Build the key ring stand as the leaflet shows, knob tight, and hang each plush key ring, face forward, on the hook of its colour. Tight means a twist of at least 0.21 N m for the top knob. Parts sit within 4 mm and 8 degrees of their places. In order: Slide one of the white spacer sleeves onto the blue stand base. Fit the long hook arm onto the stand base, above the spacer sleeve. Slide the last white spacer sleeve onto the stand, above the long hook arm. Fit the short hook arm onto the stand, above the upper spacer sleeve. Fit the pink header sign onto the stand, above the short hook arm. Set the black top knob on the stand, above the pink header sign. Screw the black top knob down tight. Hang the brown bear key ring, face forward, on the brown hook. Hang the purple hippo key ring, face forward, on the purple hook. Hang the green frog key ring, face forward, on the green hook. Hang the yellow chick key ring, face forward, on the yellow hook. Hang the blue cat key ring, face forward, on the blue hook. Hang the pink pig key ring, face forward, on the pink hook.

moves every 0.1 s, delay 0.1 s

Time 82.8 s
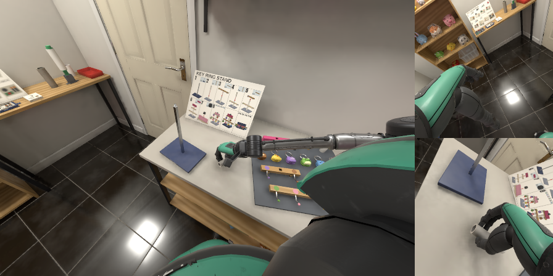C546 R520630344497600499439499579019t515530624i523564625m507564625r490540561l479539556e609545297 L372524232510598518587500450096t515512623i521394624m504394625r487393622l472396602e418518143 E475543

R469461514493511518500
R465459516492514521500r500501497l500501498
R464456515491514522500
R469453511491512523500
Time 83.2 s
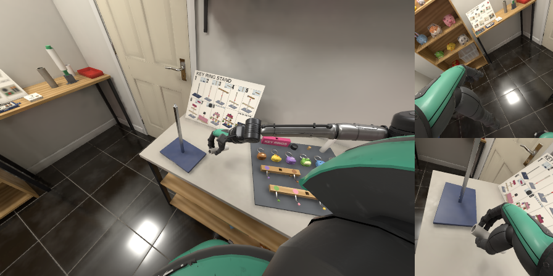C546 R508615349474596493452494587019t515529624i523564625m506563625r490540559l479540554e608544298 L372524232510598518587500450096t515512623i521394624m504394625r487393622l472396602e418518143 E475543

R475449507492510523500m500492497r499501498l500501498
R482445502494507523500
R489443497495505522500
R494442494495503522500r500502499l500501499
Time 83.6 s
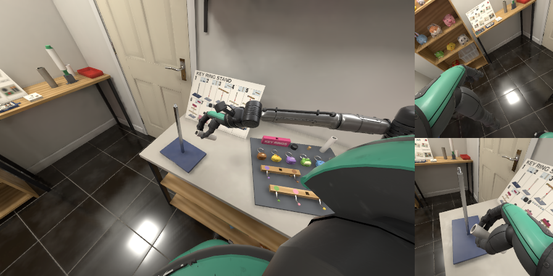C546 R495589352439578488469491595019t515529624i523564625m507564625r490541556l478541551e609541297 L372524232510598518587500450096t515512623i521394624m504394625r487393622l472396602e418518143 E475543

R495442494495502522500
R493444498494502523500
R487449505493502525500
R480455513492502526500
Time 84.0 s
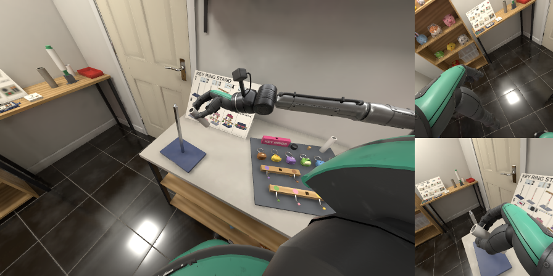C546 R491563350416552485476490597019t515529624i523564625m507564625r490543556l478542551e612536294 L372524232510598518587500450096t515512623i521394624m504394625r487393622l472396602e418518143 E475543

R474463519491503526500e484515520
R472472522491503523500
R472479522491502520500
R478486519492503517500
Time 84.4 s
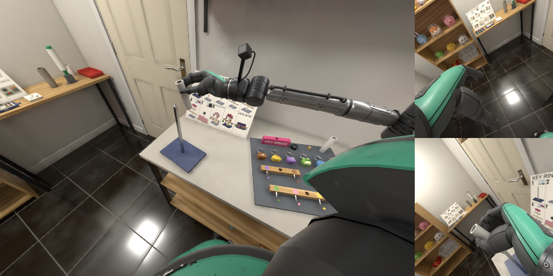C546 R479547358403517483482495598019t515529624i523564625m507564625r490543556l478542551e604545303 L372524232510598518587500450096t515512623i521394624m504394625r487393622l472396602e418518143 E475543

R485491515495503512500
R492496510497502507500
R496497504
hold
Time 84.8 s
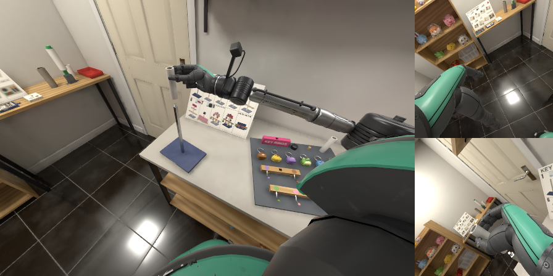C546 R473543363401500485485500599019t515529624i523564625m507564625r490543556l478542551e598554306 L372524232510598518587500450096t515512623i521394624m504394625r487393622l472396602e418518143 E475543

hold
hold
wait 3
R499499500
hold
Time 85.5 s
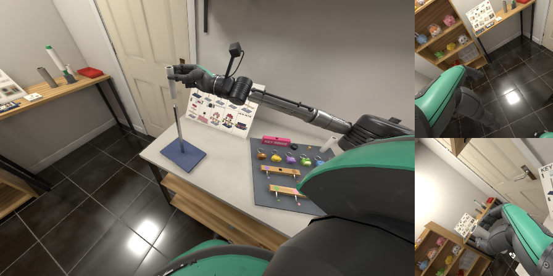C546 R473543363401500485485500599019t515529624i523564625m507564625r490543556l478542551e598555306 L372524232510598518587500450096t515512623i521394624m504394625r487393622l472396602e418518143 E475543

R500500500
hold
hold
R501504498501500500500
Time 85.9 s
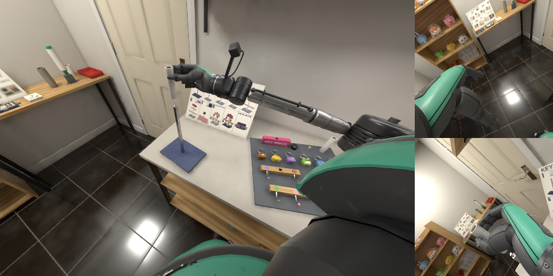C546 R473543363401500486486500599019t515529624i523564625m507564625r490543556l478542551e598555306 L372524232510598518587500450096t515512623i521394624m504394625r487393622l472396602e418518143 E475543

R501509496
R501511496501500500500
R501510498
R500509499501500500500t502515496m499491497
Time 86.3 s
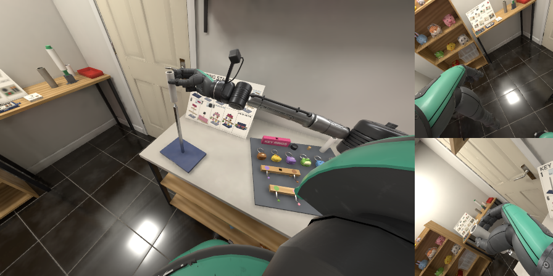C546 R474547362401501486486499599019t515529624i523564625m507564625r490543556l478542551e598558304 L372524232510598518587500450096t515512623i521394624m504394625r487393622l472396602e418518143 E475543

R500508499
R500507500
R500506500
R500504500
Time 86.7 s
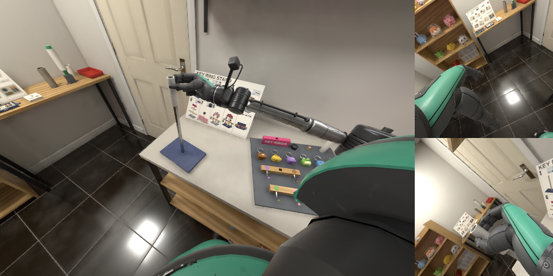C546 R474550362401501486486498599019t516529625i523564625m506563625r490543556l478542551e598560303 L372524232510598518587500450096t515512623i521394624m504394625r487393622l472396602e418518143 E475543

hold
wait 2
R500500500501500500500
R500500500502500500500
R501501500502500500500
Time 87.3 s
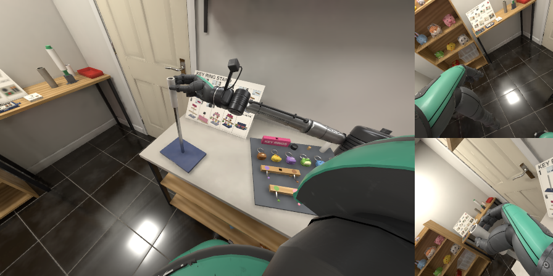C546 R474551362401501486486498599019t516529625i523564625m506563625r490543556l478542551e597561303 L372524232510598518587500450096t515512623i521394624m504394625r487393622l472396602e418518143 E475543

R501501500502500500500
R500503500
R500506500
R500507500t500516495
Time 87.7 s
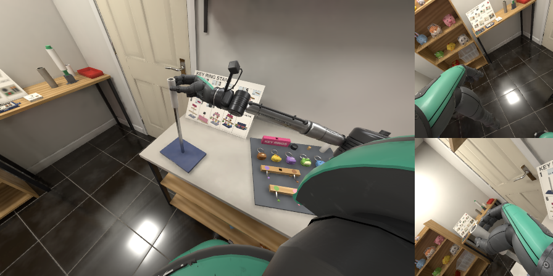C546 R474552362401501486486495599019t516529625i523564625m506563625r490543556l478542551e597562302 L372524232510598518587500450096t515512623i521394624m504394625r487393622l472396602e418518143 E475543

R500506500
R500503500
R500501500
hold
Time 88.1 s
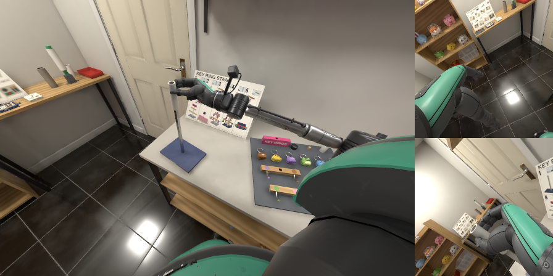C546 R474554362401501486486495599019t516529624i523564625m506563625r490543556l478542551e597563302 L372524232510598518587500450096t515512623i521394624m504394625r487393622l472396602e418518143 E475543

hold
R500508500
R500516500
R500526500
R500532500
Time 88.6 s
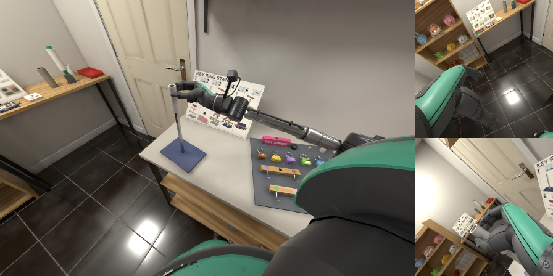C546 R474559362401501486486495599019t516529624i523564625m506563625r490543556l478542551e596567300 L372524232510598518587500450096t515512623i521394624m504394625r487393622l472396602e418518143 E475543

R500536500
R499536499
R499537499
R500538500
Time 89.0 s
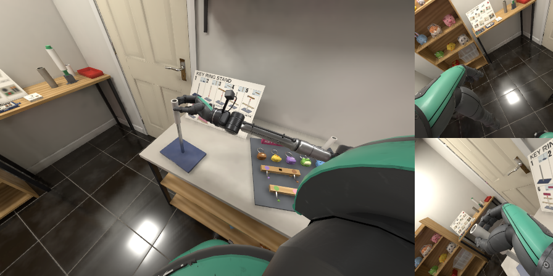C546 R474575362401501486486495599019t516529624i523564625m506563625r490543556l478542551e593574297 L372524232510598518587500450096t515512623i521394624m504394625r487393622l472396602e418518143 E475543

R500538500
R500537500
R500537500
R500538500
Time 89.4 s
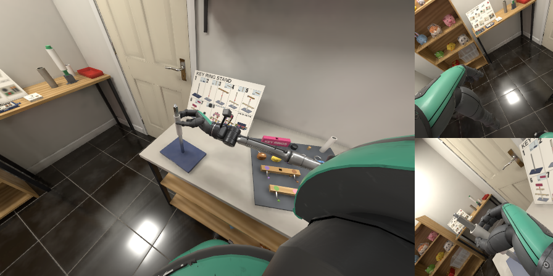C546 R474589362401501486486495599019t516529624i523564625m506563625r490543556l478542551e591579295 L372524232510598518587500450096t515512623i521394624m504394625r487393622l472396602e418518143 E475543

R500538500e487515493
R499537500
R499536500
R500535500t500515496m500491496
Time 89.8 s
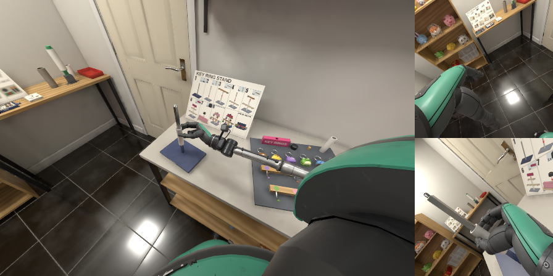C546 R473608362401501486486495599019t516529624i523564625m506563625r490543556l478542551e584586292 L372524232510598518587500450096t515512623i521394624m504394625r487393622l472396602e418518143 E475543

R500530500
R500523500
R500516500
R499511500
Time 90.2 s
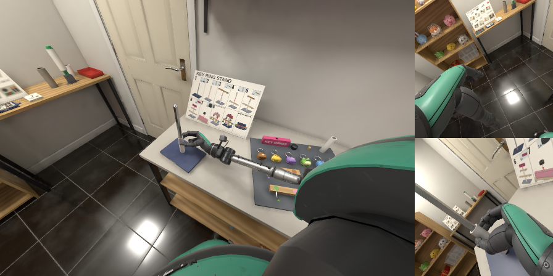C546 R473620362401501486486495599019t516529625i523564625m507563625r490543556l478542551e579589292 L372524232510598518587500450096t515512623i521394624m504394625r487393622l472396602e418518143 E475543

R500506500
hold
hold
Rt498515495
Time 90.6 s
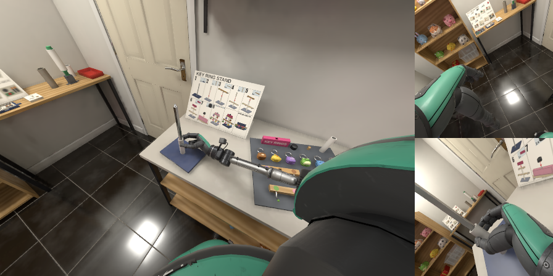C545 R473621362401501486486495599019t517529625i524564625m507563625r490543556l478542551e578590292 L372524232510598518587500450096t515512623i521394624m504394625r487393622l472396602e418518143 E475543

Rt498512497i499495499m499494498
Rt499504499i500498500m500498499
Rt500499500i500501500m500501500
Rt500499500i500501500m500501500
Rt499498500i500502500m500502500
Rt500498500i500502500m500502500
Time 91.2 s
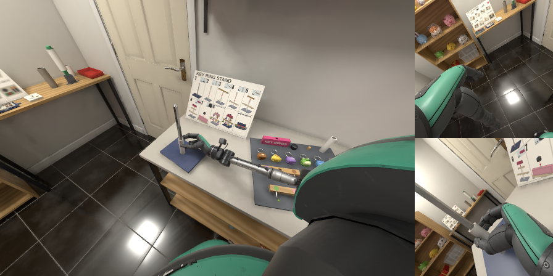C546 R473622362401501486486495599022t517528625i524566625m507565625r490543556l478542551e578590292 L372524232510598518587500450096t515512623i521394624m504394625r487393622l472396602e418518143 E475543

Rt499494500i500506500m500506500r500499501l500499501
Rt499491500i500510500m500510500r500499502l501497503
R500499500i500507500r500499505l500499504
Rt499495500r500499504l501498504
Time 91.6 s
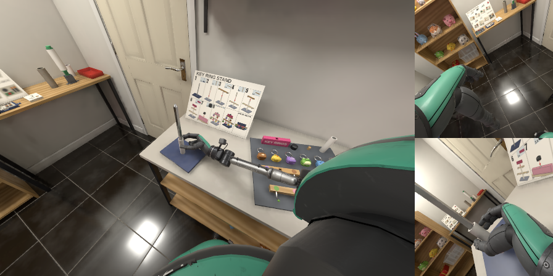C546 R473622362401501486486495599037t516521625i524573625m507573625r490542557l478540552e578590292 L372524232510598518587500450096t515512623i521394624m504394625r487393622l472396602e418518143 E475543

Ri500501500r500499507l501499505
Rm499500500l500500503
R502499500t499500500r500499505l500501503
R511499501r500500502l500500502
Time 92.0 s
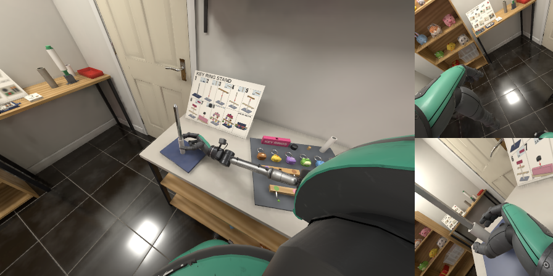C546 R473622362401501486486495599043t516518625i524575625m506576625r490541564l478539557e578589292 L372524232510598518587500450096t515512623i521394624m504394625r487393622l472396602e418518143 E475543

R520499503r500500501
R527498503501499499500
R531496501502497496500
R534491496505493490500
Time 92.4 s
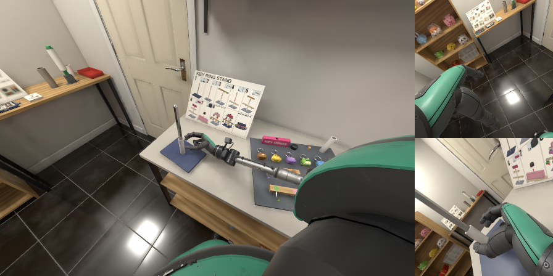C546 R481622363401502486486495599043t515518625i524575625m506575625r490540566l478539559e583587292 L372524232510598518587500450096t515512623i521394624m504394625r487393622l472396602e418518143 E475543

R537485492508490485500
R544485487508491482500
R550488483507493481500
R554492480505496482500
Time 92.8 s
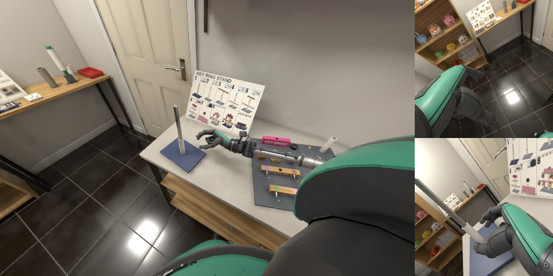C546 R500617358407527475472489595043t515518625i524575625m506575625r490540566l478539559e604565293 L372524232510598518587500450096t515512623i521394624m504394625r487393622l472396602e418518143 E475543

R555495479503498484500
R554498478502500486500
R553500478501502487500
R553501477501503487500
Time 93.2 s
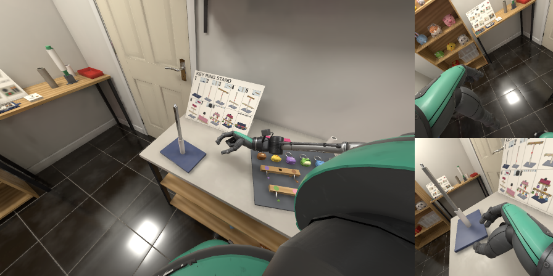C546 R524616350416549476469492595043t515518625i524575625m506575625r490540566l478539559e614539290 L372524232510598518587500450096t515512623i521394624m504394625r487393622l472396602e418518143 E475543

R554502477501503487500
R554502478500504487500
R554502477500506487500
R554503475500507486500
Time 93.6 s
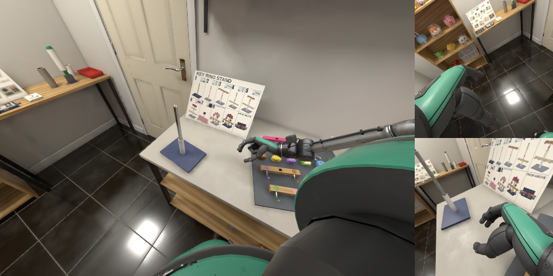C546 R548618340426565481473497596043t515518625i524575625m506575625r490540566l478539559e613516289 L372524232510598518587500450096t515512623i521394624m504394625r487393622l472396602e418518143 E475543

R554504474500507486500
R552505474500508487500
R551505473500509487500
R551506472500510486500
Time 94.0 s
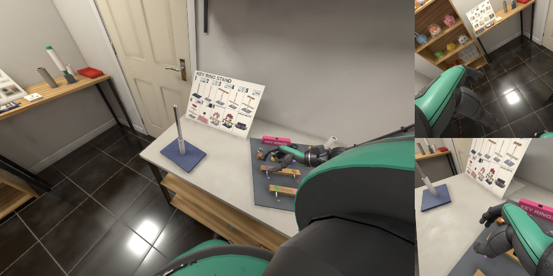C546 R571620329439579490485501599043t515518625i524575625m506575625r490540566l478539559e611504284 L372524232510598518587500450096t515512623i521394624m504394625r487393622l472396602e418518143 E475543

R550506471500511486500
R549506471500511486500
R547507471500512486500
R542506473501511488500
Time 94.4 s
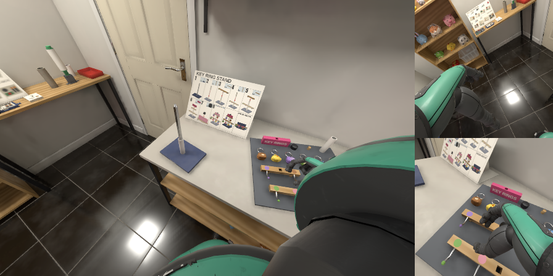C546 R591623319454589498500502600043t515518625i524575625m506575625r490540566l478539559e611499280 L372524232510598518587500450096t515512623i521394624m504394625r487393622l472396602e418518143 E475543

R535505477501509490500
R525504484500507492500
R517503489500505495500
R508502494500503497500
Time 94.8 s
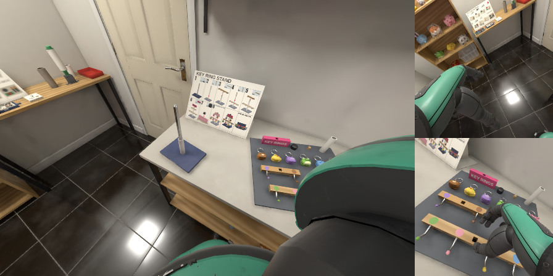C546 R608626309469595505515500599043t515518625i524575625m506575625r490540566l478539559e611499277 L372524232510598518587500450096t515512623i521394624m504394625r487393622l472396602e418518143 E475543

hold
R500500500
hold
R500501500
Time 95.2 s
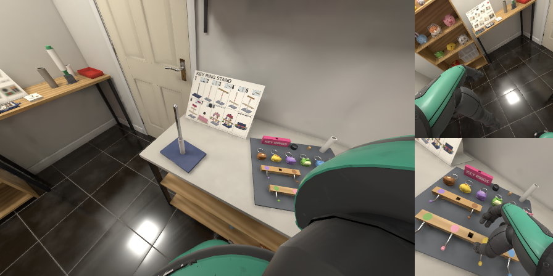C546 R609626308471595505517500599043t515518625i524575625m506575625r490540566l478539559e611499277 L372524232510598518587500450096t515512623i521394624m504394625r487393622l472396602e418518143 E475543

R497507500499499500500
R495514501
R494518502
R494519501
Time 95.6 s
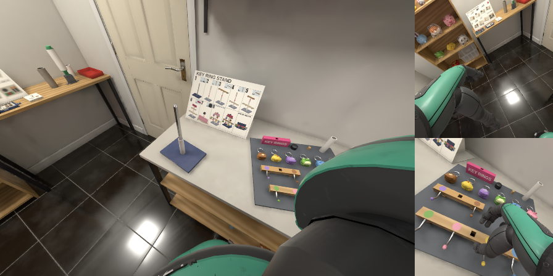C546 R608631308471596504516501599043t515518625i524575625m506575625r490540566l478539559e613503278 L372524232510598518587500450096t515512623i521394624m504394625r487393622l472396602e418518143 E475543

R494516501
R496512501
R498506500
hold
